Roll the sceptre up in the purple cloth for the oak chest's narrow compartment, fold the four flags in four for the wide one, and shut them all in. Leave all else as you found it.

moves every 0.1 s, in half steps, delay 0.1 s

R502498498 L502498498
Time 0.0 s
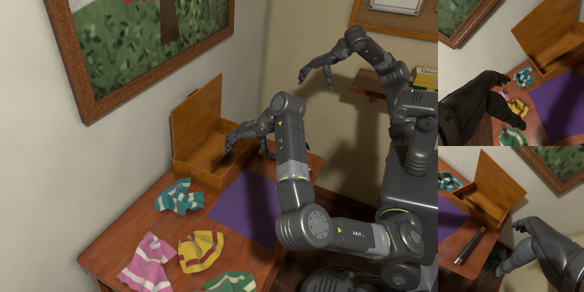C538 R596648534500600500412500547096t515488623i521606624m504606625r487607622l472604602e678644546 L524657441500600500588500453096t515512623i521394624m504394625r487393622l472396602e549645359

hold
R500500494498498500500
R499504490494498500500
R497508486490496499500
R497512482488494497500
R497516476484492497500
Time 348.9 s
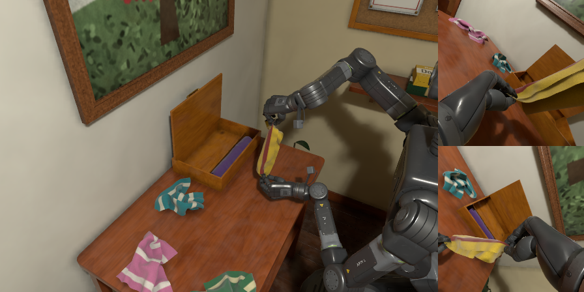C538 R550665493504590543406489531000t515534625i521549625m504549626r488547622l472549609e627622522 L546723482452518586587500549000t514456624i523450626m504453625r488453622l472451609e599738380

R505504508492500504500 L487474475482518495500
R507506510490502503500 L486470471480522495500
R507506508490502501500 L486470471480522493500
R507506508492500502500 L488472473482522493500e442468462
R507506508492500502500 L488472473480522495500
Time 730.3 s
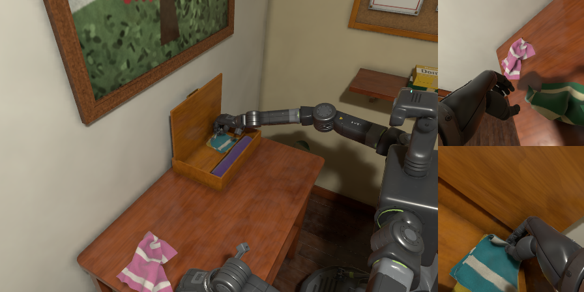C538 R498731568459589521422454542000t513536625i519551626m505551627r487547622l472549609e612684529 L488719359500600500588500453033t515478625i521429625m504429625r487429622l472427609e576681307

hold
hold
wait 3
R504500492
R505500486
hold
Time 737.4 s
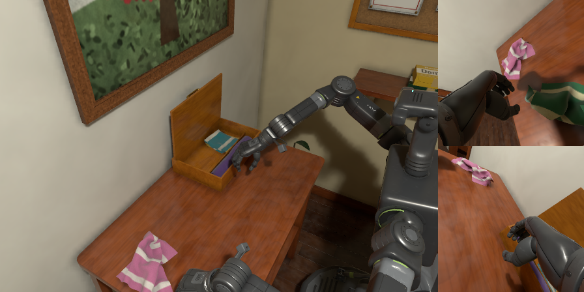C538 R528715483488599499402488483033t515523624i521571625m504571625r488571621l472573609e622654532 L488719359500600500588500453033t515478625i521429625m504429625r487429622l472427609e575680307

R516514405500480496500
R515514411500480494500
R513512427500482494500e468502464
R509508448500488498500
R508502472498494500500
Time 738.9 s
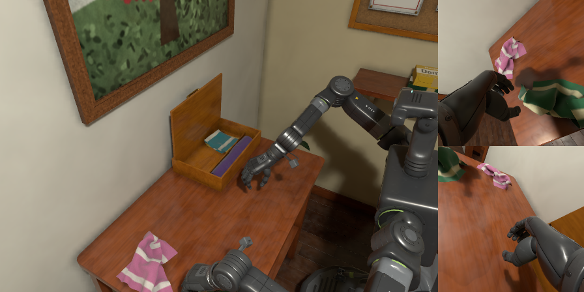C538 R538720469494600498402494481033t515523624i521571625m504571625r488571621l472573609e619652528 L493719363508600494585491448041t515481625i521425625m504425625r487425622l472422609e573680308

R536498572502528498500 L527500520493510488500
R536498572500528498500 L529500518493510490500
R536498570500526498500e541492525 L529500520493508490500
R536500570500526496500 L529500520491508487500
R536500572500528496500 L529502520491508487500
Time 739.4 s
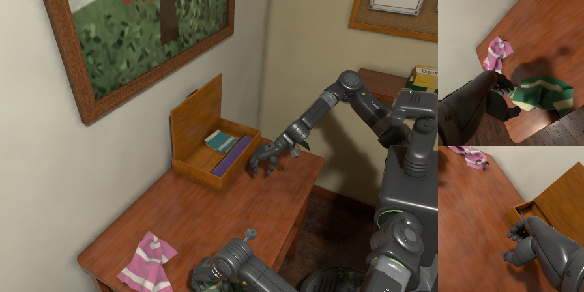C538 R547720488496600500400496506033t515523624i521571625m504571625r488571621l472573609e631650537 L501720367517598487579478443041t515481625i521425625m504425625r487425622l472422609e571679310

R536504570500528498500 L527502520493508490500
R538502568500528498500e541500521 L527502520493508490500
R538502566500528498500e541498519 L527502520493510490500
R538502568500528498500e543500519 L527504518493510490500
R540506571500528498500 L529506518491508489500
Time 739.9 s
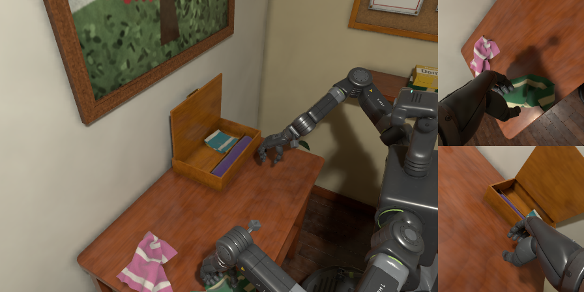C538 R556721507498600500405498532033t515523624i521571625m504571625r488571621l472573609e643651543 L508721372526594478571466439041t515481625i521425625m504425625r487425622l472422609e567677313

R540506571500528496500 L531510518491508489500
R538504568500528498500 L529510518491510489500
R536502566500528498500 L529512516491510489500
R536504564500526498500e535504510 L529514518491510491500
R534504560500526500500e533514512 L529514516491510491500
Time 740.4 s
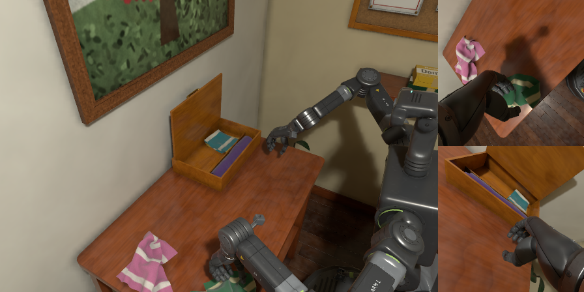C538 R566723525500600500416500555033t515523624i521571625m504571625r488571621l472573609e654654549 L515724376532589467562454436041t515481625i521425625m504425625r487425622l472422609e564676316

R529504550500522500500e529530516 L523510511492508494500
R522504535500516500500 L517506509494504496500
R511500519500508500500 L510502507
L504498502
R502498500
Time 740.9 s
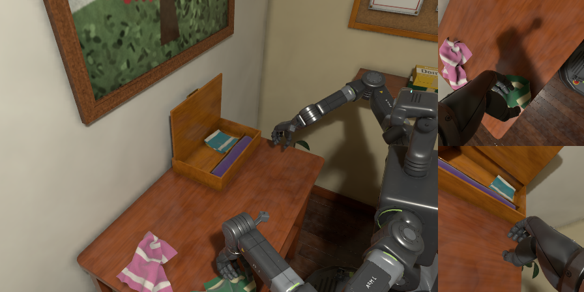C538 R572724536500600500427500568033t515523624i521571625m504571625r488571621l472573609e661658551 L520727379535585460556447436041t515481625i521425625m504425625r487425622l472422609e561676319

hold
hold
hold
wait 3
L502504500
L502510498
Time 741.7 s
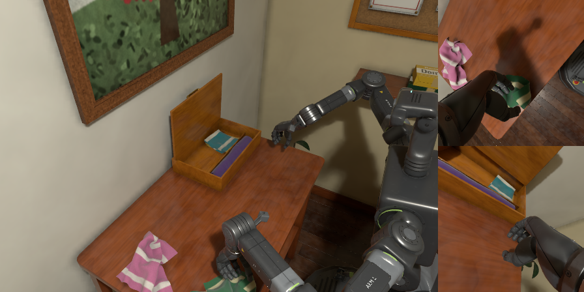C538 R572724536500600500427500568033t515523624i521571625m504571625r488571621l472573609e661658551 L520727379535585460556447436041t515481625i521425625m504425625r487425622l472422609e561676319

L504518498
L504524498
L504528498e500500500
L504526496
L502520498500502500500
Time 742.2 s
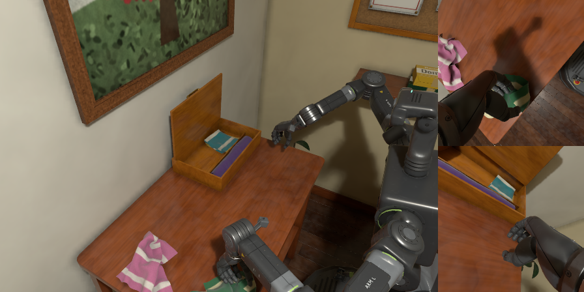C538 R572724536500600500427500568033t515523624i521571625m504571625r488571621l472573609e661658551 L520734378535585460556447436041t515481625i521425625m504425625r487425622l472422609e562677318

R502500500 L502514498
L502506500500500500500
hold
hold
hold
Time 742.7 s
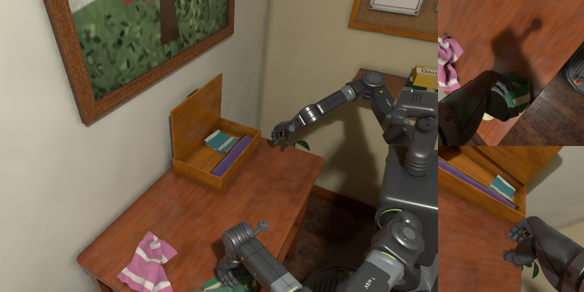C538 R572724536500600500427500568033t515523624i521571625m504571625r488571621l472573609e661658551 L521737378535585460555447436041t515481625i521425625m504425625r487425622l472422609e562677318

Lt500494500i500503500m500504500r500504500l500504500
Lt500493500i500504500m500505500r500505500l500505500
Li500504500m500505500r500505500
Lt500495500i500504500m500505500r500505500l500505500
Lt500495500i500504500m500505500r500505500l500505500
Li500504500m500505500r500505500l500505500
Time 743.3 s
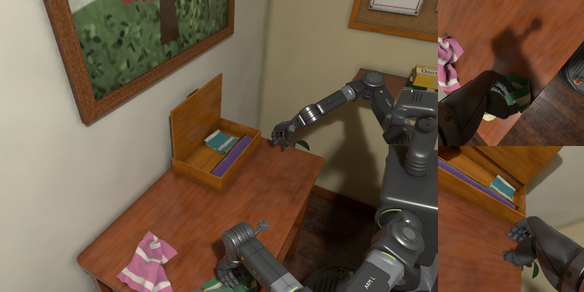C538 R572724536500600500427500568033t515523624i521571625m504571625r488571621l472573609e661658551 L521736378535585460555447436028t515474625i521430625m504432625r487431622l472428609e562677318

Lt500495500i500504500m500505500r500505500l500505500
Lt500496500i500504500m500505500r500505500l500505500
Lt500496500i500504500m500505500r500505500l500505500
Lt499495500i500504500m500505500r500505500l501506500
Lt499495500i500504500m500506500r500505500l501506500
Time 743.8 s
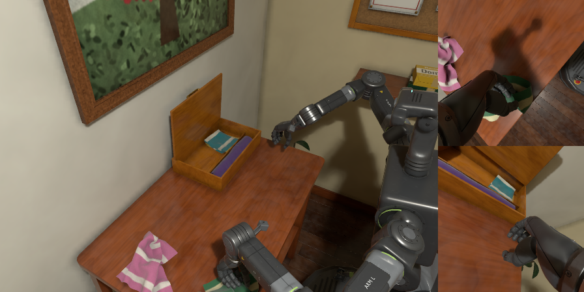C538 R572724536500600500427500568033t515523624i521571625m504571625r488571621l472573609e661658551 L521736378535585460555447436014t516467625i521436625m504439626r487439622l472436609e562677318

Lt500495500i500504500m500506500r500505500l500506500
Lt500495500i500504500m500506500r500505500l500505500
Lt500495500i500504500m500506500r500505500l500505500
Lt500495500i500504500m500506500r500506500l500506500
Lt500494499i500505500m500506499r500506500l500506500
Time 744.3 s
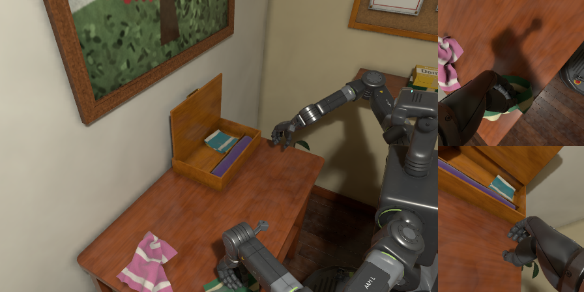C538 R572724536500600500427500568033t515523624i521571625m504571625r488571621l472573609e661658551 L521736378535585460555447436000t515460625i521442625m504448626r487447622l472445609e562677318

Lt500495499i500505500r500506500l500505500
Lt500495499i500505500
Li500506500
Li500507499
Lt500495499i500507498
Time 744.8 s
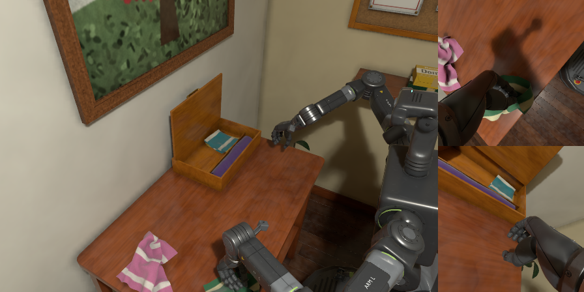C538 R572724536500600500427500568033t515523624i521571625m504571625r488571621l472573609e661658551 L521736378535585460555447436000t515458625i521446627m503452626r487453622l472451609e562677318

Lt501491497m501503499
Lt502485495i499508497m501505498
Lt503479492i498509496m501507497
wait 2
L502498498
L504500498
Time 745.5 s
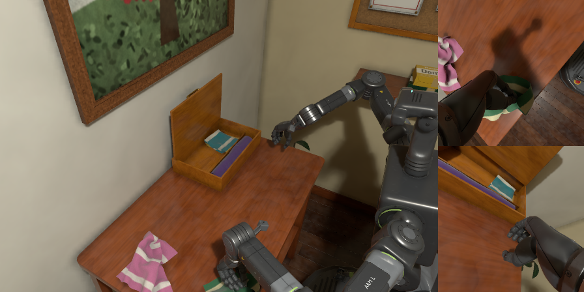C538 R572724536500600500427500568033t515523624i521571625m504571625r488571621l472573609e661658551 L521736378535585460555447436000t513457625i520451625m504452626r487453622l472451609e562677318

hold
hold
hold
L504498498
hold
hold
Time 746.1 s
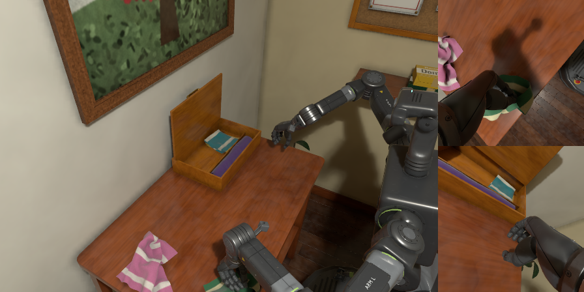C538 R572724536500600500427500568033t515523624i521571625m504571625r488571621l472573609e661658551 L521737377535585460555447436000t513457625i520451625m504452626r487453622l472451609e562677318

L502498500
L504500500
hold
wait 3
L504494500502498502500
L506490500506494506500
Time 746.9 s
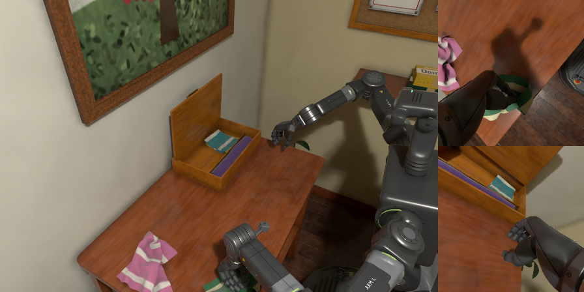C538 R572724536500600500427500568033t515523624i521571625m504571625r488571621l472573609e661658551 L521737377535585460555447436000t513457625i520451625m504452626r487453622l472451609e562678318

L508486502509492511500
L508484504511488513500
L510482505513488515500
L512482505513488515500
L512482505513488515500
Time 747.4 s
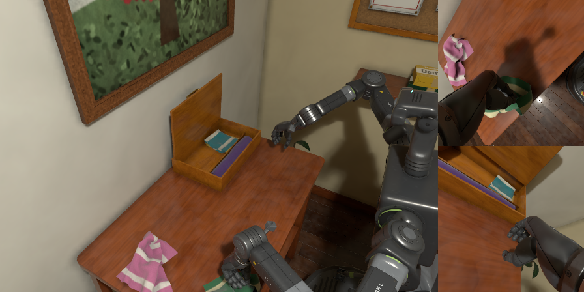C538 R572724536500600500427500568033t515523624i521571625m504571625r488571621l472573609e661658551 L523734379529591471566459437000t513457625i520451625m504452626r487453622l472451609e567679313

L510482505513488513500
L510482505513488513500
L510484505513488513500
L510486503509490513500
L508490502507494508500
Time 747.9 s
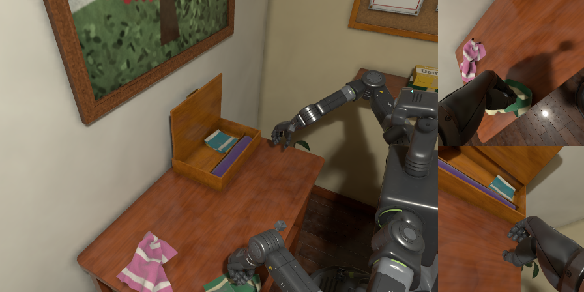C538 R572724536500600500427500568033t515523624i521571625m504571625r488571621l472573609e661658551 L525730380520597485577475441000t513457625i520451625m504452626r487453622l472451609e575681307

L504494502
L502496500
L502498500500498500500
hold
hold
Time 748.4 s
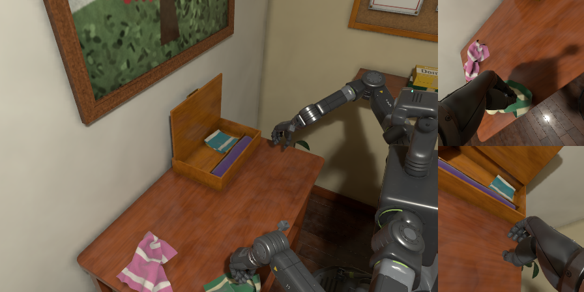C538 R571724536500600500427500568033t515523624i521571625m504571625r488571621l472573609e661658551 L525730381518598488579479443000t513457625i520451625m504452626r487453622l472451609e577682306

hold
hold
L502498498
hold
hold
Li500509496
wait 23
L504498506500496502500
L507498514500490502500
L513496525502484504500
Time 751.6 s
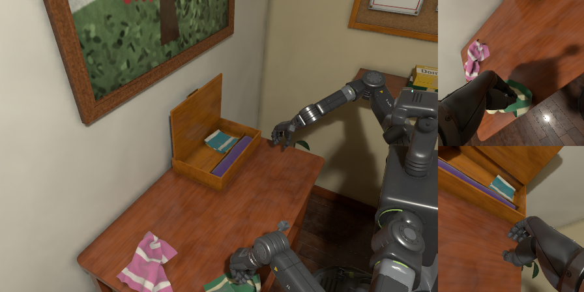C538 R572724536500600500427500568033t515523624i521571625m504571625r488571621l472573609e661658551 L525730381517598488580479443000t513457625i521451625m504452626r487453622l472451609e577682306

L514496533502480506500
L516498535502478506500
L516498537504478506500
L516498535504478504500
L516498535502478504500t502500499i500499500m500497499r500496500l500496500
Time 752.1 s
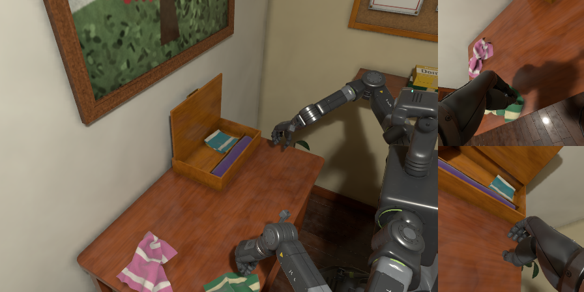C538 R572724536500600500427500568033t515523624i521571625m504571625r488571621l472573609e661658551 L528730389514599493589484458000t513457625i521451625m504452626r487453622l472451609e573680309

L516496535502476506500t501501499i500498500
L514496535502478506500i501498501m500497500l500497500
L512498529502482504500t501498499e470486526
L509498521502486502500t501495499i500499500m500501500e479486521
Lt501495499
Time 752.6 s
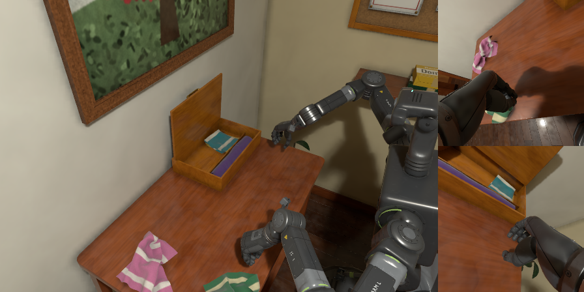C538 R572724536500600500427500568033t515523624i521571625m504571625r488571621l472573609e661658551 L531730398511599497596488476000t514459624i522450626m504449625r487450622l472447609e565678315

L504498502
Li500502499
L502498500500500502500t501496498
hold
L502498500500500500500
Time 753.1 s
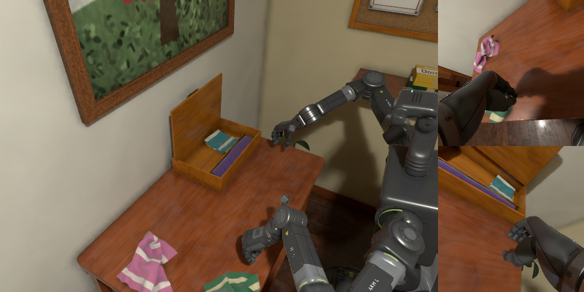C538 R572724536500600500427500568033t515523624i521571625m504571625r488571621l472573609e661658551 L532730400510599498597489479000t514458624i522449626m504449625r487449622l472447609e563677317

L502498498t501495499
hold
Lt501496499r500499500
L496496494498506498500t501503500i500496501m500495500r500494500l499494501
L491492487496512494500t501515501i500485501m500488501r500486501l499487501
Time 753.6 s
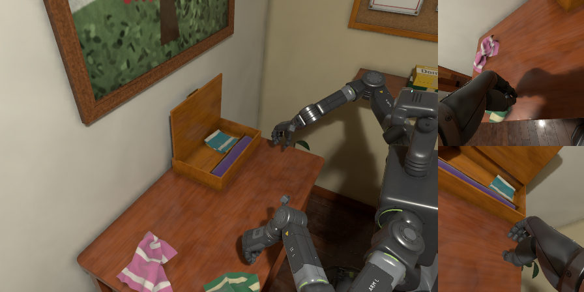C538 R572724536500600500427500568033t515523624i521571625m504571625r488571621l472573609e661658551 L532730399511599498597489479000t514457624i522449626m504449626r487449622l472447609e563677316

L485488479497516490500t501524501i501481501m500479501r500482500l500479500
L480484473495522486500t501521500i499481499m500485499r501481500l501482499
L478484469495524484500i499488499m500486499
L478484471495526486500l501494499
L478486471493526486500
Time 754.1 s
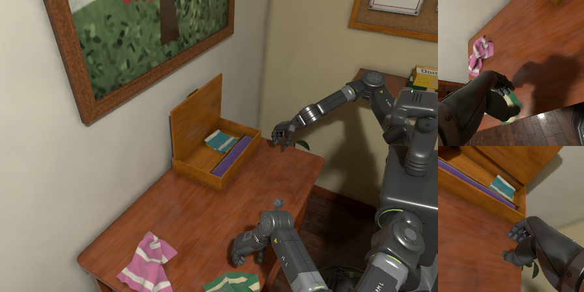C538 R572724536500600500427500568033t515523624i521571625m504571625r488571621l472573609e661658551 L527727393521597491590477463038t515481624i521426626m504428625r488426622l472424609e566677314

L478486469493524486500
L480488471491522483500
L480492473489522483500
L482494475487522483500
L481496477485520483500
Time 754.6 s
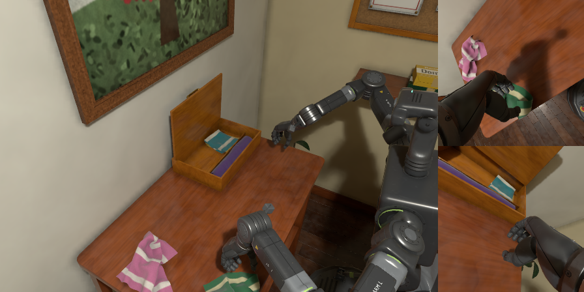C538 R572724536500600500427500568033t515523624i521571625m504571625r488571621l472573609e661658551 L521724385532592477575461447042t515482624i521425626m504424625r488425622l473422609e565677315

L481498477485518483500
L483500477483518483500
L483500477483518483500e476486527
L485500477485518483500e478484527
L487498481489514487500
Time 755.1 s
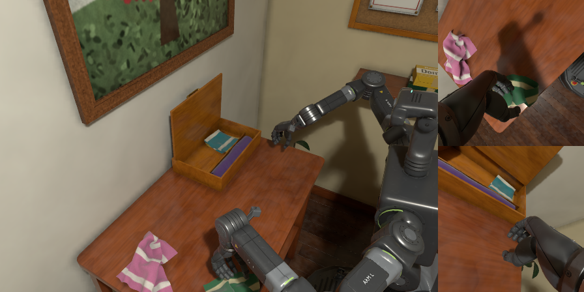C538 R572724536500600500427500568033t515523624i521571625m504571625r488571621l472573609e661658551 L517724378541581459558442443042t515482624i521425626m504424625r488425622l473422609e559674322

L491498485491512491500
L496498494494506496500
hold
hold
L506498500502496504500t500498500i500502500m500502500r500501500l500502500
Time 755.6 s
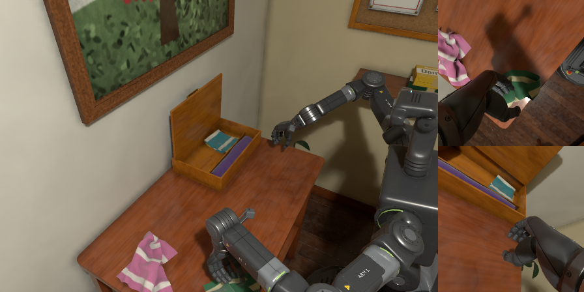C538 R572724536500600500427500568033t515523624i521571625m504571625r488571621l472573609e661658551 L515724375543576452550435442042t515482624i521425626m504424625r488425622l473422609e556673325

L510498501505492508500t500495500i500503500m500501500
L514500499509488513500t500498500i500502500m500502500
L516502497511484515500t500495500i500503500
L518502497513482515500t500501500i500499500
L520502499513482517500i500499500
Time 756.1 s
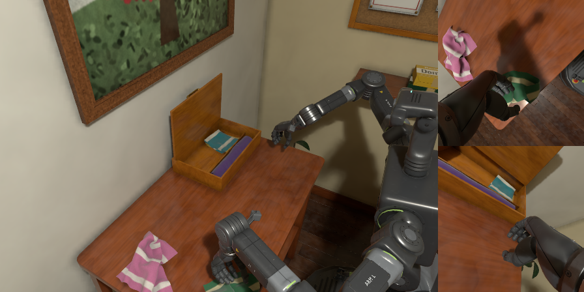C538 R572724536500600500427500568033t515523624i521571625m504571625r488571621l472573609e661658551 L517725375540583461561445444035t515477624i521428626m504426625r488426622l473424609e560674320

L520504499513482517500
L518504499513482517500
L518502499513482517500
L520502499513482515500
L520504499513482515500
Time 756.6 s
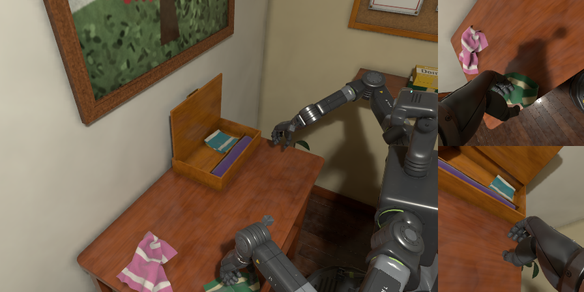C538 R572724536500600500427500568033t515523624i521571625m504571625r488571621l472573609e661658551 L521727375531592477577462450037t515479624i521427626m504427625r488426622l473424609e570679311

L518506499511482517500
L518506499511482517500
L518510499511482517500
L516514499509482519500
L516518499507482518500
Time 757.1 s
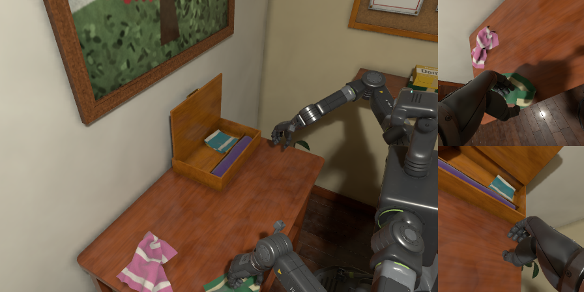C538 R572724536500600500427500568033t515523624i521571625m504571625r488571621l472573609e661658551 L525730376519598492590479461037t515479624i521427626m504427625r488426622l473424609e580683304

L514518499507482516500
L512520499507482516500
L508526498503488510500
L506534500
L502530500
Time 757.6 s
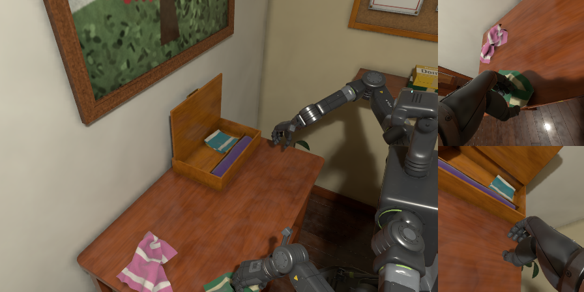C538 R572724536500600500427500568033t515523624i521571625m504571625r488571621l472573609e661658551 L528736376507600498596492473037t515479624i521427626m504427625r488426622l473424609e587685301

L502522500
L502510500
hold
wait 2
Lt500496500i500506500m500505500r499506500l500505500
hold
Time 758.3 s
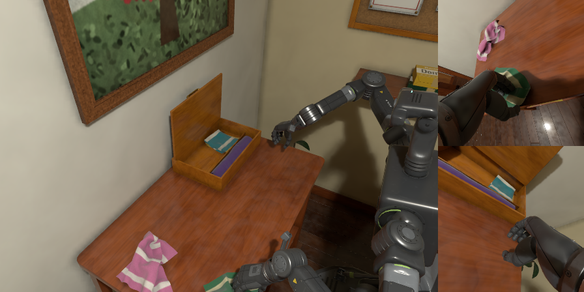C538 R572724536500600500427500568033t515523624i521571625m504571625r488571621l472573609e661658551 L528740376507600498596492473037t515479624i521427626m504427625r488426622l473424609e587685301

Lt500496500i500506500m500505500r500506500l500505500
Lt500496500i500506500m500505500r500506500l500505500
Li500506500m500505500r500506500l500505500
Lt500496500i500506500m500505500r500506500l500505500
Lt500496500i500506500m500505500r500506499l500505500
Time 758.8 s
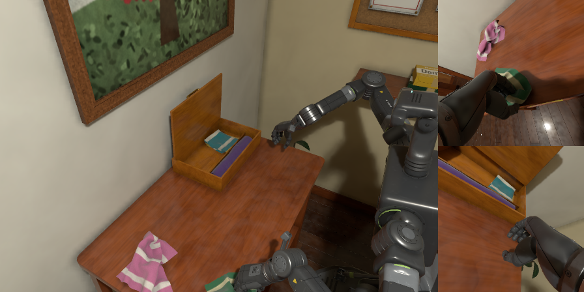C538 R572724536500600500427500568033t515523624i521571625m504571625r488571621l472573609e661658551 L528740376507600498596492473024t515474624i521436626m504434625r487435622l473432609e587685301

Lt500496500i500506500m500505500r500506499l500505500
Lt500496500i500506500m500505500r500506500l500505500
Lt500496500i500507499m500505500r500505500l500505500
Lt499496500i500507499m500505500r500505500l500505500
Lt499495500i500506499m500505500r500506500l500505500
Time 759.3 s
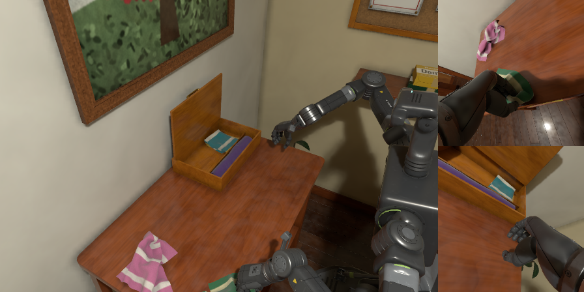C538 R572724536500600500427500568033t515523624i521571625m504571625r488571621l472573609e661658551 L528740376507600498596492473010t516469624i521445626m504442625r487444622l472439609e587685301

Lt500495500i500505500m500506500r500505500l500505500
Lt500494500i500504500m500506500r500505500l500505500
Lt500493499i500504499m501506499r500504500l500505500
Lt500492499m501507499l500505500
Lt500491498i499504499m501504498
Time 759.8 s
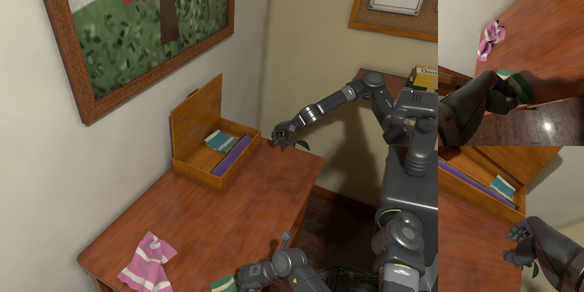C538 R572724536500600500427500568033t515523624i521571625m504571625r488571621l472573609e661658551 L528740376507600498596492473002t515466625i522451625m503447627r487451622l472447609e587685301

Lt501483495i499507497m500506497
Lt502476492i498510496m500508496
Li498512495
hold
hold
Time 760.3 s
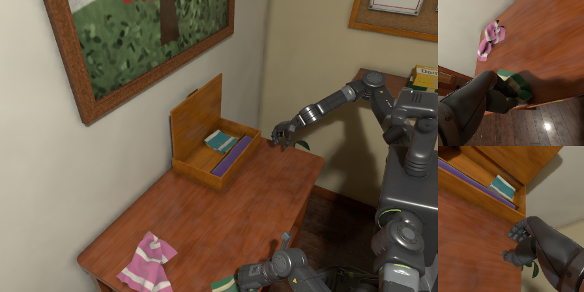C538 R572724536500600500427500568033t515523624i521571625m504571625r488571621l472573609e661658551 L528740376507600498596492473000t515465625i521450625m503450626r487453622l472451609e587685301

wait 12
L502496506500498500500
L503492512500496500500
L507486520500492502500
L507482524500488502500
L508480529500488500500
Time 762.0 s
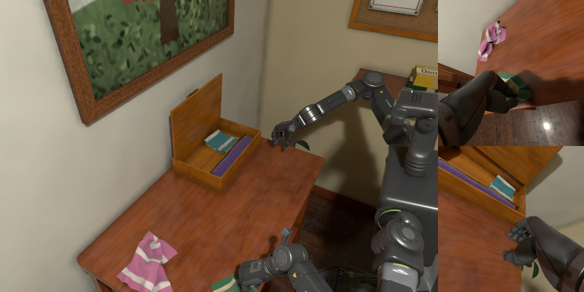C538 R572724536500600500427500568033t515523624i521571625m504571625r488571621l472573609e661658551 L528739379507600498597493477000t514464625i520450625m503450626r487453622l472451609e584685302

L508480529500488500500t503478492
L508480529500488500500
L508480529500490500500
L509484523500492500500
L505488516500492500500
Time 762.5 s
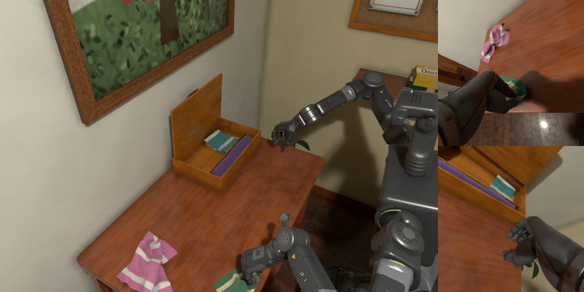C538 R572724536500600500427500568033t515523624i521571625m504571625r488571621l472573609e661658551 L530734386507600499599493487000t514464625i520450625m503450626r487453622l472451609e576682307

hold
L502496502
hold
hold
L503498512500498500500
R504498502500498500500 L506498528500494502500
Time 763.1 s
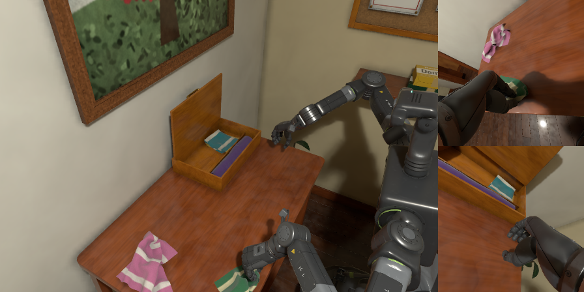C538 R572724536500600500427500568033t515523624i521571625m504571625r488571621l472573609e661658551 L530733388508600500599492490000t514464625i520450625m503450626r487453622l472451609e573681308

R504498506498496502500 L507498545500490502500e449478541
R505498508496494504500 L509498555500486502500
R505498508496494504500 L510496561500484502500
R508500506498492502500 L512498561500484502500
R506498506498492502500 L510498561500484502500
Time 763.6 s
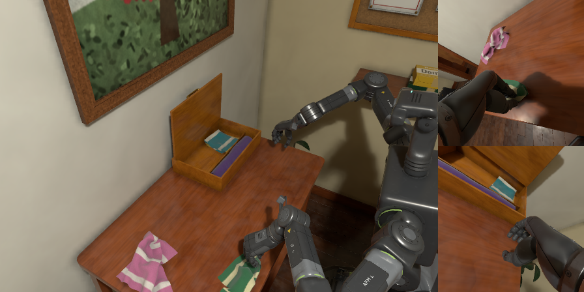C538 R572724538498600497424500565033t515523624i521571625m504571625r488571621l472573609e664659552 L532733401506600500600494501000t514464625i520450625m503450626r487453622l472451609e560676320

R506498506498494502500 L510498561500484502500
R506498506496494504500 L510498561500486502500
R508498506496494504500 L510498561500486502500e459482588
R508498506498494504500 L510498561500486502500
R506496506498492502500 L508498561500488502500
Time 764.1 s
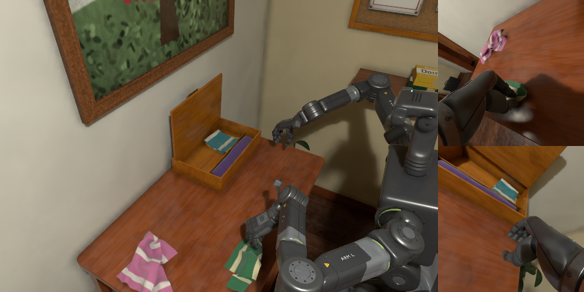C538 R573724540496600495420500560033t515523624i521571625m504571625r488571621l472573609e669661553 L534733417504600501599496515000t514464625i520450625m503450626r487453622l472451609e547672341

R506500506496492502500 L508500559500490502500
R505496508496492502500 L506498559500492502500
R505496508498492502500 L508500561500494502500
R506496506498494502500 L508500559500494502500e489494577
R506498506498494504500 L508500559500492502500
